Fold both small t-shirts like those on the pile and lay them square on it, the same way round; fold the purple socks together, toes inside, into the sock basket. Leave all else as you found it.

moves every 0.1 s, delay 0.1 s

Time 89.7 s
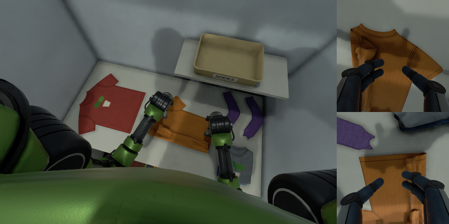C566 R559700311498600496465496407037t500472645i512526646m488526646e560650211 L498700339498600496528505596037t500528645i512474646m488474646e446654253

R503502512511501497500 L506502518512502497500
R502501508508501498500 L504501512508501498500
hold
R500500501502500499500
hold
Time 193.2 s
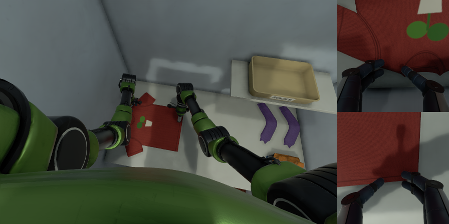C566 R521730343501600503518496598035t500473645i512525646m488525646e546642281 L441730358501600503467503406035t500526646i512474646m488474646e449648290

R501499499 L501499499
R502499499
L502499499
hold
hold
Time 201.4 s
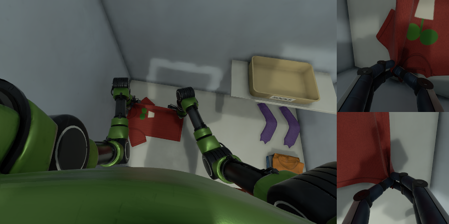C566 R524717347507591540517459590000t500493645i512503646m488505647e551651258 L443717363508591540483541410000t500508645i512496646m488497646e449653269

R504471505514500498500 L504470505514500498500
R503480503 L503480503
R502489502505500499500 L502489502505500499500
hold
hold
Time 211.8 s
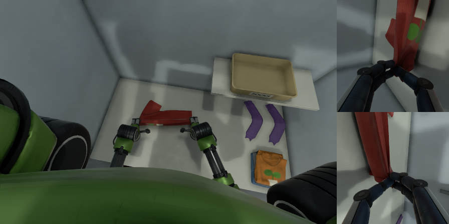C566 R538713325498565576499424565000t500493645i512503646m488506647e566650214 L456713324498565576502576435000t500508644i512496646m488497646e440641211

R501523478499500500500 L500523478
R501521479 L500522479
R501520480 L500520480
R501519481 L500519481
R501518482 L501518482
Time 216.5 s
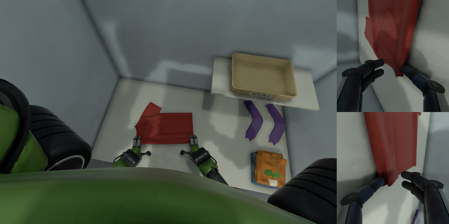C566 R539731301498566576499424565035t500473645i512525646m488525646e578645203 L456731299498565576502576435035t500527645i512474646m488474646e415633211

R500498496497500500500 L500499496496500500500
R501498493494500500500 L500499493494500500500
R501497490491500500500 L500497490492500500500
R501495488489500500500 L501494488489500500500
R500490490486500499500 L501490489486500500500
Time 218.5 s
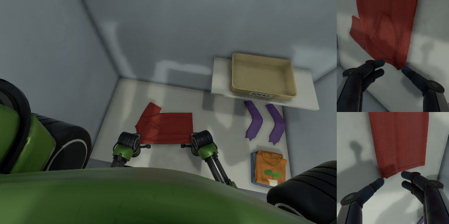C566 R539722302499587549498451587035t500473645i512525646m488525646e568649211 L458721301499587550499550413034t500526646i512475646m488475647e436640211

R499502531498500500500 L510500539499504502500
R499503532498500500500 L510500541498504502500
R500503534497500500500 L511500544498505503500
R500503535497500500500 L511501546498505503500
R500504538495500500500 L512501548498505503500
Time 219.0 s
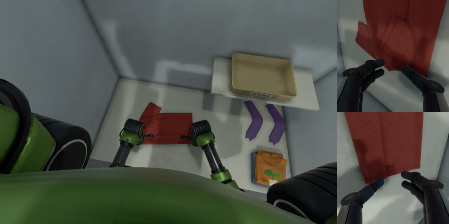C566 R539723314499589546498454589035t500473645i512525646m488525646e562653224 L462722317499588548493548412034t500526646i512475646m488475647e441648227

R499505540493500499500 L512501549495505502500
R499506542490500499500 L512502551493504502500
R499507542489500499500 L512503552490504502500
R499508540488500500500 L512505552489504502500
R500509537488500500500 L511507551488505501500
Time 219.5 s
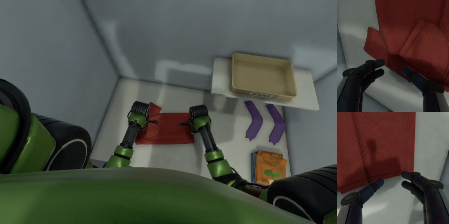C566 R538726330499593536498464593035t500473645i512525646m488525646e556653246 L467723337499592540485540409034t500526646i512475646m488475647e448653251

R500509531488500500500 L510508547488504501500
R500508526488500500500 L508508542488504501500
R500508521488500499500 L507508536488503501500
R500507517488500499500 L506509532487503500500
R499507514489500499500 L505509528486503500500
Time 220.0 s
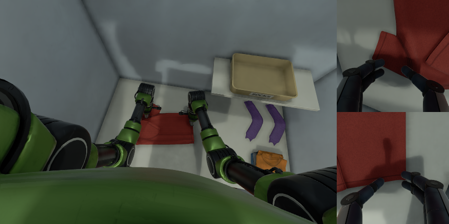C566 R538729340499598521498479598035t500473645i512525646m488525646e553650263 L470727353499597526480525405034t500526646i512475646m488475647e454652273

R499506511490500500500 L503509524487502500500
R500506508491500500500 L502509519488502500500
R500505506492500500500 L502508515489502500500
R500503503494500500500 L502506510492501500500
L501503505495501500500
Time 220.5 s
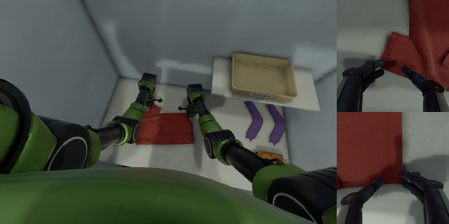C566 R538733345500600506498494600035t500473645i512525646m488525646e551642281 L472731363500600507477506403034t500526646i512475646m488475647e459644298

hold
hold
hold
hold
hold
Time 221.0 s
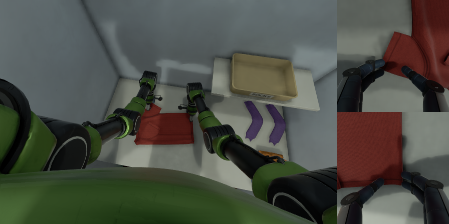C566 R538733345500600504498496600035t500473645i512525646m488525646e551641283 L472732364500600504476503403034t500526646i512475646m488475647e459643301

hold
hold
L500498499
R501499498
hold
hold
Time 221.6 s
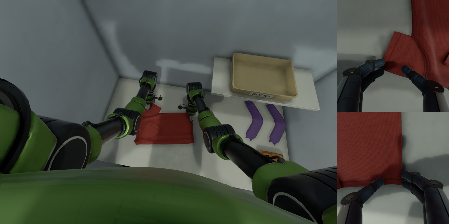C566 R538733345500600504498496600035t500473645i512525646m488525646e551642282 L472732364500600504476503403034t500526646i512475646m488475647e459643300

R500499499
hold
L501500499
R500502499499500500500 L501505499499500500500
R500506499498500500500 L501509500
R500509499 L500512500498500500500
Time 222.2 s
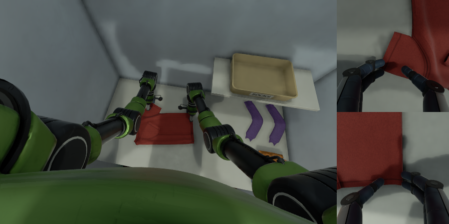C566 R538734345500600503498497600035t500473645i512525646m488525646e550641284 L472733364500600503476503403034t500526646i512475646m488475647e459642302

R501509499 L500511500
R501508499 L500509499
R500505499 L500505499
R500503498
Rt500502500i500499500m500499500
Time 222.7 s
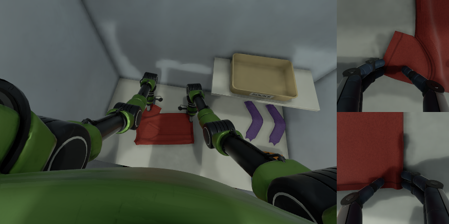C566 R538737345500600502498498600035t500473645i512525646m488525646e550639287 L472737364500600501476501403034t500526646i512475646m488475647e460640306

Rt500505499i500496500m500496500
Rt500506498i500495499m500495499
Rt500505499
Ri500498500
Rt500500501 L500500498
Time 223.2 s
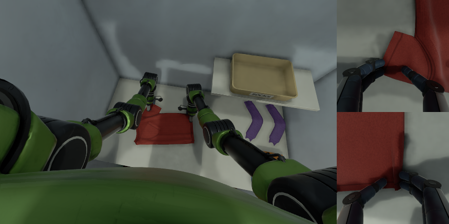C566 R538737345500600502498498600024t500479644i512521646m488520645e550639287 L472737364500600501476501403034t500526645i512475646m488475647e460640306

Ri500500501m500500501 Li500500501
Rt500499501
R500500499
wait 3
R500500498t500502500i500498500m500498500 Lt500495500i500506500m500505500
Rt500510497i500491498m500491498 L500501497
R500500496t500520491i500484494m500483494 L499501496t500495500i500506499m500505500
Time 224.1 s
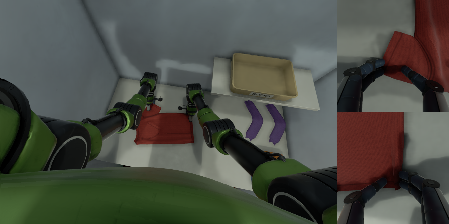C566 R538737345500600502498498600023t500480645i512520646m488520646e550639287 L472737364500600502476502403030t500524646i512477647m488477647e460640306

R501500495t500526487i500478491m500478491 L499500494t500495500i500506500m500505500
R501499494t500521490i500482493m500482493 L499500493t500495500i500506500m500505500
R501499493t500514494 L499500492t500495500m500505500
R500499494 L499500493t500495500i500505500m500505500
R500499493t500515493i500487495m500485494 L498500493t500496500i500505500m500505500
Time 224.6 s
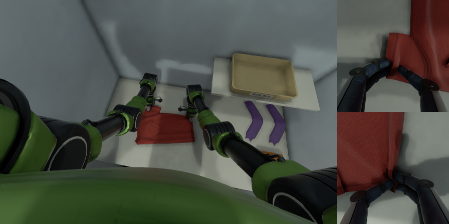C566 R538737343500600502498498600000t500495639i512507643m488508643e550641284 L471737362500600502476501403015t500516645i512485647m488484647e459642303

R500499494t500515492i500486494 L498500493t500496500i500505500m500505500
R500499494t500516492m500484493 L499500494t500496500i500505500m500505500
Rt500516491i500485493 L499500495t500496500i500505500m500505500
R500500496m500483492 Lt500496500i500505500m500505500
Rt500517491 Lt500496500i500506500m500505500
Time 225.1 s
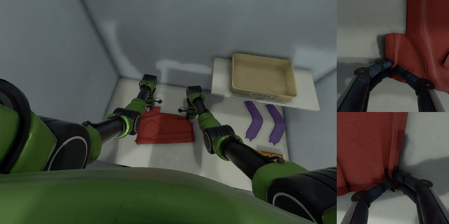C566 R538737342500600502498498600000t500495640i512507644m488508644e551642282 L471737361500600502476502403002t500510645i512492647m488490647e459643301

Lt500496500i500506500m500505500
Lt500495500i500506500m500506500
L500501498t500499500i500506499m500506500
Rt500517490i500484492 Lt500497499i500504498m500503499
Lt500485493i500513494m500511494
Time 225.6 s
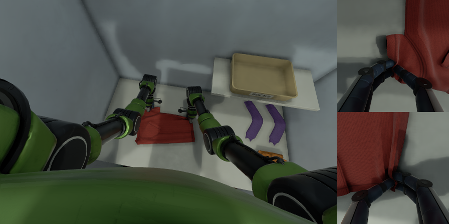C566 R538737341500600502498498600000t500495641i512507644m488508644e551642282 L471737361500600502476502403000t500510647i512495648m488495648e459643300

Lt500475486i500521489m500519490
Lt500469480i500526485m500524486
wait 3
Lt500471482
hold
R501499499 L500500498501499500500
R501498499503500500500 L500498497503499500500
R501497498505500500500 L500495496506498500500
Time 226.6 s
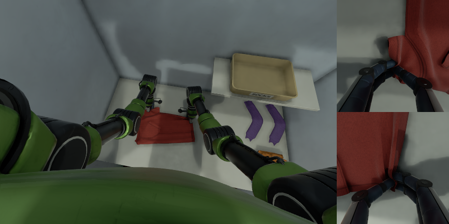C566 R538737341500600502498498600000t500495641i512507644m488508644e551642281 L471737360500600503477503403000t500508646i512496647m488496647e459643299

R500495497508500500500 L500491494509497500500
R500494496510500500500 L500487492512496500500
R500493496512500500500 L500484490513495500500
R500493495513500500500 L500482488514495500500
R500494495514500501500 L500480486515494499500
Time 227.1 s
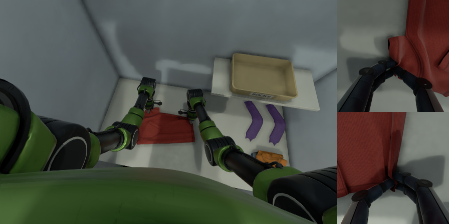C566 R538735341500599516498484599000t500495641i512507644m488508644e552648269 L471732358500598517482517403000t500508645i512496647m488496647e456650284

R500494495515500501500 L501479483515493498500
R501494494516500501500 L501478480516493498500
R501493494516500500500 L501479477516492498500
R501494493516500500500 L501481474516492497500
R500495493515500500500 L501484473515492496500
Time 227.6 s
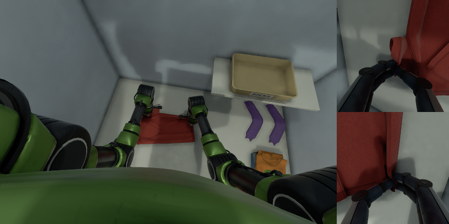C566 R538733340499593536498464593000t500496640i512507644m488508644e555652254 L471724351499592538492538408000t500508645i512496647m488496647e451654263

R500496492515500501500 L500486472514492496500
R500497492514500501500 L501488471513492496500
R500497491513500501500 L501490471512492496500
R500498492512500500500 L501491472511493496500
R500498492511500500500 L501493474510494496500
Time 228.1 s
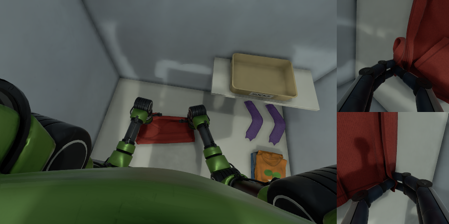C566 R538731337499585553498447585000t500496640i512507644m488508644e557654241 L472719341499584554505554416000t500508645i512496647m488496647e445653244

R500498493509500500500 L501495478508495497500
R501498495506500500500 L501497485506496498500
hold
R500499499502500500500 L500499497501499499500
hold
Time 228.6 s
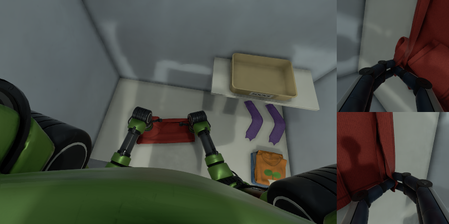C566 R539731336499580560498440580000t500496640i512507644m488508645e559654236 L472717335498580560511560421000t500508645i512496647m488496647e441651236

hold
hold
hold
R500500498501500500500 L500501493502500499500
R500500497503500500500 L500502488503499499500
R500500496505500500500 L500504482505498498500
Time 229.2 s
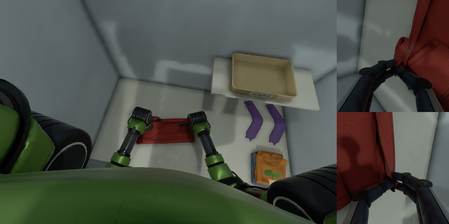C566 R538731336499579561498439579000t500496640i512507644m488508645e559654235 L472717335499579561511560421000t500508645i512496647m488496647e441650234

R500500494506500500500 L500505478506497498500
R500500493507500500500 L501506475508496497500
R500500493507500501500 L501508474508496496500
R501500492508500501500 L501511474508496496500
R501500493508500501500 L500513474508496496500
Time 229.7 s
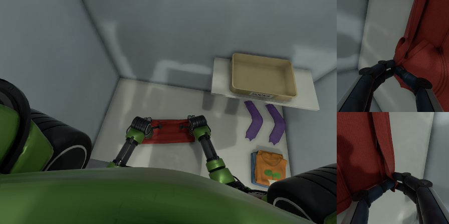C566 R538731334498574567498433574000t500496640i512507644m488508645e561653229 L472720326498574568517567428000t500507645i512496647m488496647e434646225

R501502492508500500500 L500516475508497497500
R500502492508500500500 L500517477508497497500
R500503492508500500500 L500518480507498497500
R500503492508500500500 L500518483506498497500
R500503493507500500500 L501517486505498498500
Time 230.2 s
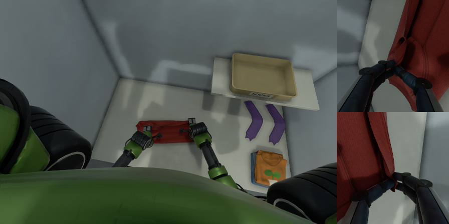C566 R539731332498566575499425566000t500496640i512507644m488508645e563653223 L472726318498566575523573436000t500507645i512496647m488496647e424642221

R501503494505500500500 L501515489504499498500
R500502497 L501510493
R500501498502500500500
hold
hold
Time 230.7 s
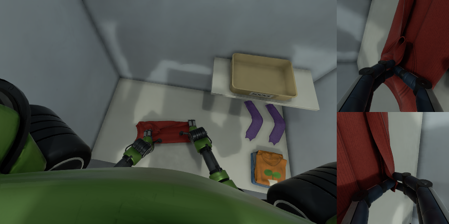C566 R539732330498562579498421562000t500496640i512507644m488508645e564652221 L472731314499563578525575439000t500507645i512496647m488496647e421642223

hold
Rt500516491i500484493 Li500524486m500523487
R500499500t500509496i500490496m500489495 L500498500t500480488i500516490m500515491
Rt500496502i500502500m500500499 L500497499t500497497i500499497m500499498
R500498499t500486505i500510502m500508502 Lt500510500i500487499m500488500
R501498497499500500500t500484505i500511502m500510502 L500498497499499500500t500513501i500485500m500486500
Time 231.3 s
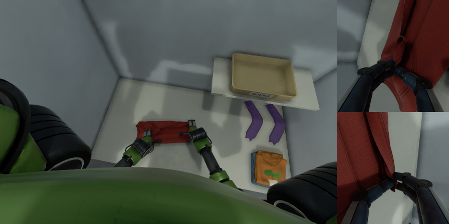C566 R539732330498561579498421561000t500494641i512508645m488509645e564652221 L472731314499563578525575439000t500507644i512494646m488494646e421642222

R501499496498500500500t500486504i500510502m500510502 L500498496498499500500t500514502i500485501m500486501
R501500494496500500500t500494501i500505501m500505501 L500499493497500500500t500506501i500493501m500494501
R500500492495500500500t500499500i500501500m500501500 L501499490495500500500t500501500i500499500m500499500
R500500489494500500500t500501500 L501499487494500500500
R500500488494500500500 L501499485494500500500
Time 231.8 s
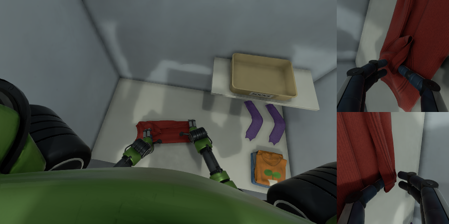C566 R539732327498565576498424565021t500480645i512518646m488518647e564652220 L472730311498567574526572436021t500520646i512481647m488482647e419641222

R500500487494500500500 L500499484494500500500
R500500486494500500500 L500499483494500500500
R500499486494500500500 L500498482494500500500
R501498486493500500500 L501497483494500500500
R501495487492500500500 L500494484493500500500
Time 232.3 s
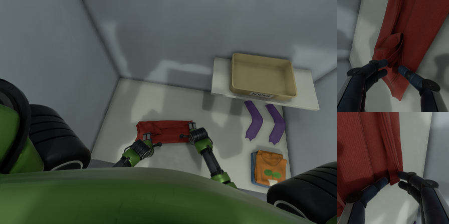C566 R539732322498572570498430572021t500480646i512518646m488518647e565652218 L473730304498573569526567430021t500520646i512482647m488482647e416640223

R501490489491500500500 L501490487491500500500
R500481492489500500500 L501484491490500500500
R500476495488500500500 L501480494489500499500
R500479498491500500500 L501483497
hold
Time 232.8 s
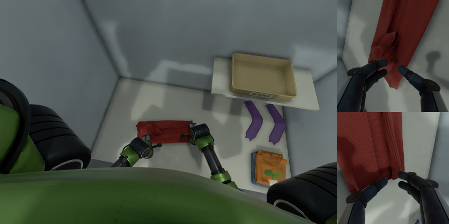C566 R539726319498581559498441581021t500480646i512518646m488518647e564652219 L473724300499581559526557422021t500520646i512482647m488482646e418639219

L500496500498500500500
hold
hold
hold
R500497500500496498500t500492500i500508500m500508500 L499496501502507501500t500508500i500492500m500492500
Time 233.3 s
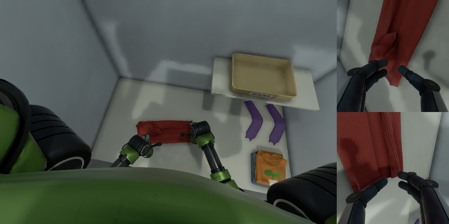C566 R539725318498582558498442582021t500480646i512518646m488518647e564652220 L473723300499582557526556421021t500520646i512482647m488482646e419639219

R500494500501491497500 L498491502505513501500
R500492500501487496500 L497488502507519501500
R500491499502486495500 L496486503507521501500i500497500
R499492499501485494500 L496486503508523502500
R499492499501484494500 L496485505508523503500
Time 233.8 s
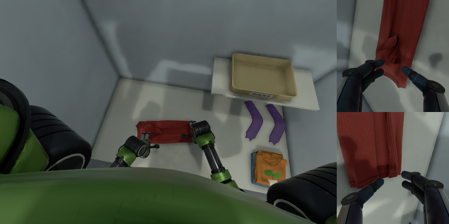C566 R539722319494581558485442580036t500473646i512526646m488526647e564652219 L472719302510578562509561421036t500527646i512474647m488474647e420637214

R499492499501483494500 L497486505508524504500
R499493500500482494500 L497487507508524504500
R499494500500482493500 L498489507508525505500
R498495500499482492500 L498491507507526505500
R498496500499481492500 L498492507507528506500
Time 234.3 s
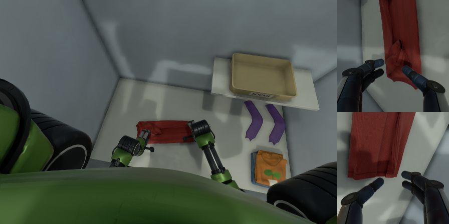C566 R538719318487582556458444572036t500473646i512526646m488526647e565652219 L471714304530571563477570432037t500528646i512474647m488474647e429634205

R498496500498481492500 L499494508507529507500
R499498501497481492500 L499497509507530508500
R498499501497481492500 L500499510506532509500
R498501501496480491500 L501501512506534510500
R497502501495480491500 L503502514506536511500
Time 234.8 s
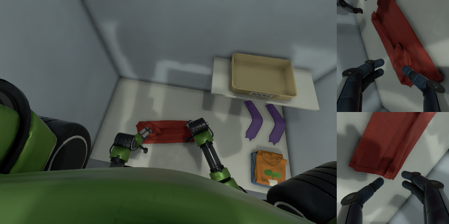C566 R537718319482586549435453559036t500473646i512526646m488526647e564652221 L471712308548570553445571455037t500528646i512474647m488474647e441636205

R497504501494480491500 L504504515506538511500
R496505501494481491500 L505504516505540512500
R496506501493481491500 L505506515504542513500
R497507501493481490500 L506506515504543513500
R497507501492481490500 L506507514503545514500
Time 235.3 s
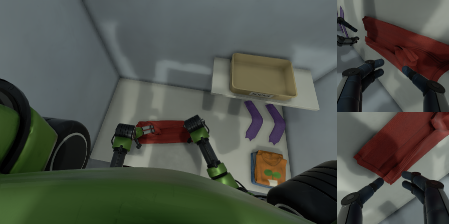C566 R536721319482592536415467542036t500473646i512526646m488526647e563653227 L474714314558576528421561499037t500528646i512474647m488474647e444643215

R497507501492482490500 L506507513503545514500
R498507501491483491500 L505507511502546515500
R498508501491483491500 L504508508502545515500
R499507501490484491500 L503508506501545515500
R499507501490485491500 L503509503500544515500
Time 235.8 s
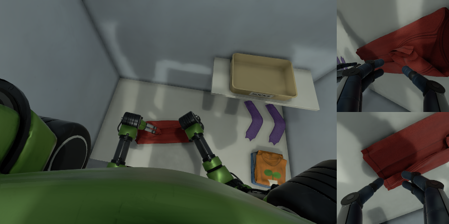C566 R535724319487597520404483522037t500473646i512526646m488526647e560654234 L475718317549587495427544551037t500528646i512474647m488474647e443648228

R499507501490486491500 L502511502499543515500
R499508500490486491500 L502512501498542514500
R499508500489487491500 L502514501497541514500
R499508500489488492500 L502513501496537513500
L502509501497526510500
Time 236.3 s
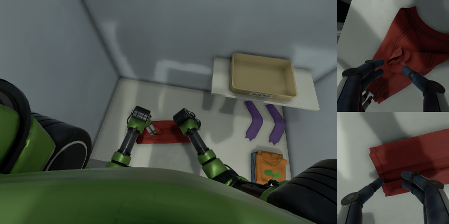C566 R535727319497600503400497505037t500473646i512526646m488526647e556654242 L476723317520594471460535585037t500528646i512474647m488474647e443651238

R500503500496496497500
hold
L500500498500502500500
hold
R500499499
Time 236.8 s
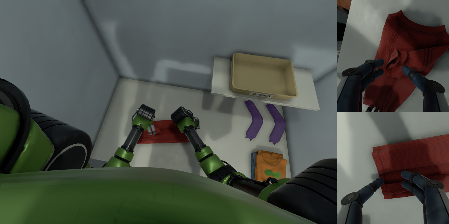C566 R535728319500600500400500502037t500473646i512526646m488526647e555653244 L476725317511594467469535589037t500528646i512474647m488474647e443652241

hold
L500502499
L500505499
L500509498
L500510497
L500510494
